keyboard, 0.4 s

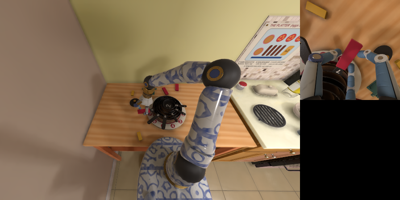R -45 619 399, -19 98 -8, -26 3 97, 43, tips 0 -33 147, 23 17 145, -21 17 145. Base. Head 0 52. Camera 707, 0 78 62, 100 0 0

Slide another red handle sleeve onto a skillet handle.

> r4 z10 index 3 0 1 middle -2 0 1
